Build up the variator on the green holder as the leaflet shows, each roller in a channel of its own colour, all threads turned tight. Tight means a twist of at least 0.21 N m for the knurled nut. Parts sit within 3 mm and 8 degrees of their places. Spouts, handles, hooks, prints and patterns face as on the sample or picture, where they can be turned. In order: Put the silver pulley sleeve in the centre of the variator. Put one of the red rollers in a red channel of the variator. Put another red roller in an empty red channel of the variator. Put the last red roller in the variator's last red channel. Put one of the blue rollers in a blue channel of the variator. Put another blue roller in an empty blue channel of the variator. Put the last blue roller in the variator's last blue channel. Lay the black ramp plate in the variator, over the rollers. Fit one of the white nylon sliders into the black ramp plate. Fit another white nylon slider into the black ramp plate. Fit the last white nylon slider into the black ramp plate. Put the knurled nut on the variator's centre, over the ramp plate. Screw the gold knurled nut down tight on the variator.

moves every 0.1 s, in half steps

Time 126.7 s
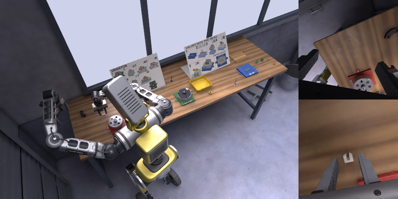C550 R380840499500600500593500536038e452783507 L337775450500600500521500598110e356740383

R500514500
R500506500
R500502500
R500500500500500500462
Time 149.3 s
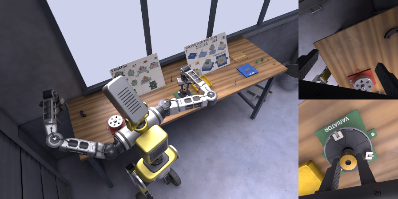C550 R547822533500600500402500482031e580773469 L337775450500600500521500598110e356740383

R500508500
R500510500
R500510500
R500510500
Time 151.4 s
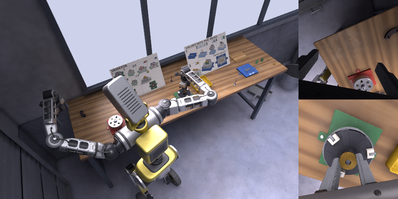C550 R547824533500600500560500580031e580771469 L337775450500600500521500598110e356740383

R500500500500614500500
R498500501500614500500e500498500
R500500500499614498500
R500500500499614498500e499496503
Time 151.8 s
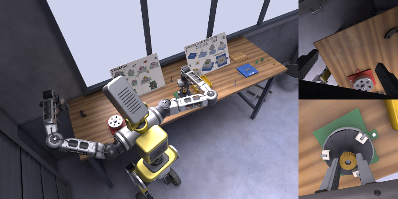C550 R547824533500600500600500509031e580771469 L337775450500600500521500598110e356740383

R500500500500614500500
R500500500502616499500e500502500
R500500500501616497500
R500500500500614500500
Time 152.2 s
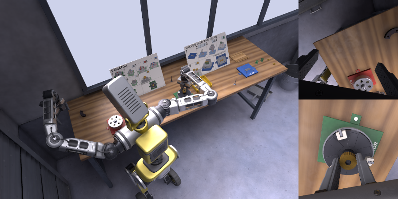C550 R547825533500600500572500431031e580770469 L337775450500600500521500598110e356740383

R500500500500614500500e500498500
R500500500499614498500
R500500500500614500500
R500500500500616500500e500498500
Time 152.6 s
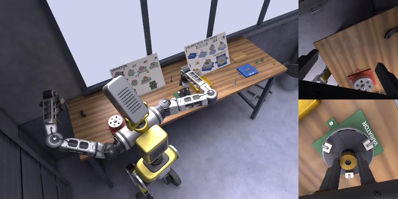C550 R547825533500600500496500400031e580769468 L337775450500600500521500598110e356740383

R500500500499612498500
R500500500500596500500
R500500500500574500500e500498500
R500500500500542500500
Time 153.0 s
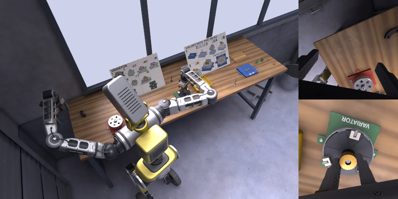C550 R547825533500600500437500422031e579768469 L337775450500600500521500598110e356740383

hold
R500500500500502500500
hold
R500500500500500500511
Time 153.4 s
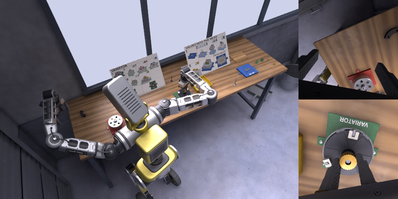C550 R547825533500600500435500424033e579768469 L337775450500600500521500598110e356740383

hold
R500500500500496500500
R500500500500472500500
R500500500500444500500
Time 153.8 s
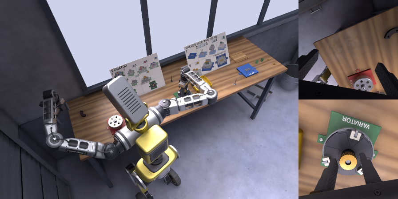C550 R547825533500600500447500415042e579768469 L337775450500600500521500598110e356740383

R500500500500416500500e500504500
R500500500500396500500
R500500500500386500500e499510503
R500500500500386500500
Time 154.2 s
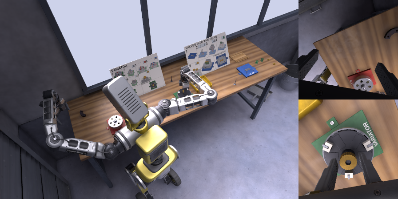C550 R547825533500600500520500402042e579769469 L337775450500600500521500598110e356740383

R500500500500386500500
R500500500500386500500e499506503
R500500500500386500500
R500500500500386500500e499506503
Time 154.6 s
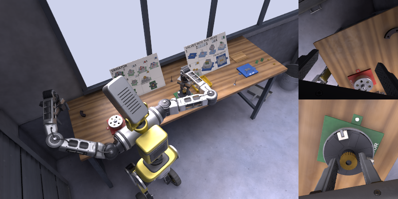C550 R547825533500600500581500441042e580770469 L337775450500600500521500598110e356740383

R500500500500386500500
R500500500498384501500e502508499
R502500499498386501500
R500500500500386500500
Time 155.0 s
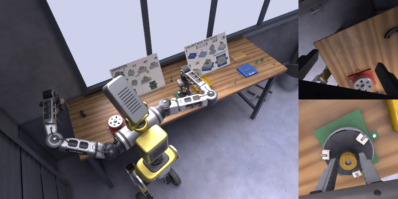C550 R547825533500600500595500532042e580771469 L337775450500600500521500598110e356740383

R500500500500386500500e500502500
R500500500500386500500
R500500500501386502500e501508497
R500500500500386500500
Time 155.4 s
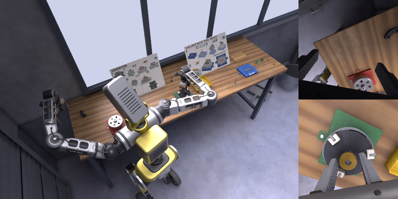C550 R547825533500600500548500588042e580772469 L337775450500600500521500598110e356740383

R500500500500386500500e499504503
R500500500500384500500
R500500500500384500500e500504500
R500500500500386500500
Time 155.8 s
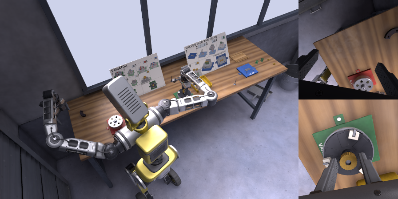C550 R547825533500600500466500594042e580772469 L337775450500600500521500598110e356740383

R500500500498386501500e499506505
R500500500498386501500
R500500500500386500500e499504503
R500500500500388500500
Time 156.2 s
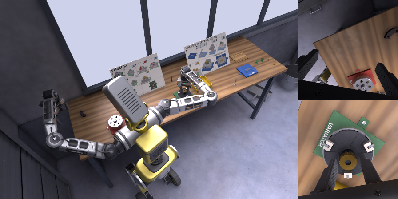C550 R547825533500600500407500537042e580773469 L337775450500600500521500598110e356740383

R500500500500404500500
R500500500500426500460e500502500
R500500500500458500500
hold
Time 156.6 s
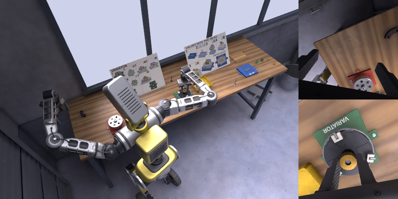C550 R547825533500600500402500482031e580773469 L337775450500600500521500598110e356740383

hold
R500500500500506500500
R500500500500528500500
R500500500500556500500
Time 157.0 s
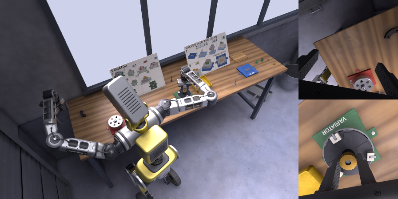C550 R547825533500600500400500496031e580773469 L337775450500600500521500598110e356740383

R500500500500586500500e499502503
R500500500500606500500
R500500500500612500500e500500500
R500500500500614500500
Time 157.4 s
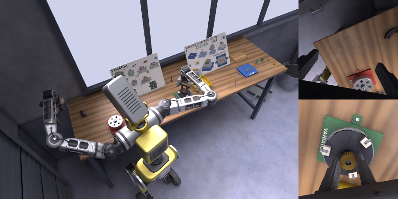C550 R547825533500600500425500566031e580773469 L337775450500600500521500598110e356740383

R500500500502614499500e501500497
R500500500500614500500
R500500500500614500500e500500500
R500500500500616500500
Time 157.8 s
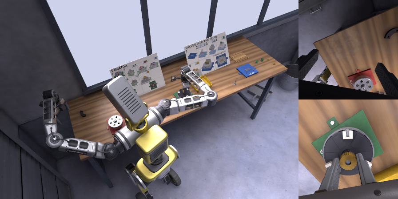C550 R547825533500600500500500600031e580772469 L337775450500600500521500598110e356740383

R500500500500616500500e500500500
R500500500499614498500
R500500500499614498500e499498503
R500500500500614500500
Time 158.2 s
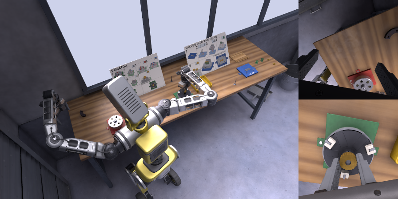C550 R547825533500600500575500566031e580772469 L337775450500600500521500598110e356740383

R500500500500614500500e500500500
R500500500500614500500
R500500500500614500500
R500500500499616498500e499498503
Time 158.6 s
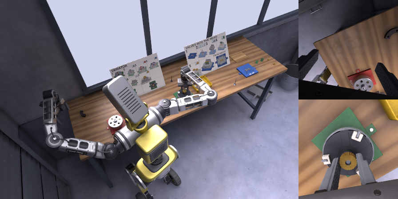C550 R547825533500600500599500487031e580770469 L337775450500600500521500598110e356740383

R500500500499616498500
R500500500500614500500e500500500
R500500500499614498500
R500500500499614498500e499496503
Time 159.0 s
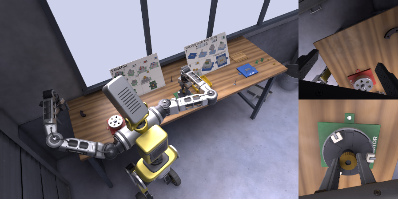C550 R547825533500600500556500417031e580770469 L337775450500600500521500598110e356740383

R500500500499614498500
R500500500499614498500e499498503
R500500500500616500500
R500500500500612500500e500500500
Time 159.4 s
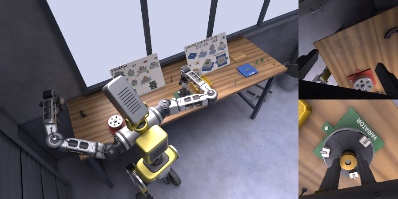C550 R547825533500600500475500403031e579769469 L337775450500600500521500598110e356740383

R500500500499596498500
R500500500500574500500
R500500500500542500500
hold
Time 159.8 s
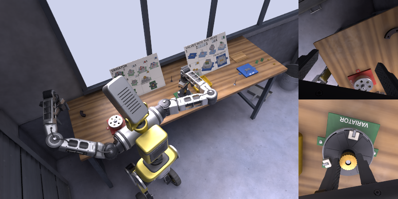C550 R547825533500600500435500424031e579768469 L337775450500600500521500598110e356740383

hold
hold
R500500500500500500510
R500500500500496500500
R500500500500472500500
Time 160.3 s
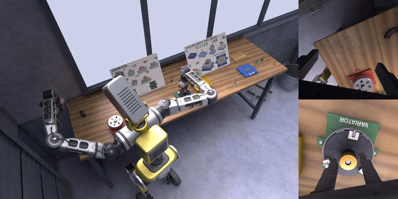C550 R547825533500600500436500423041e579768469 L337775450500600500521500598110e356740383

R500500500500442500500e499506503
R500500500500416500500
R500500500500396500500e499508503
R500500500500388500500
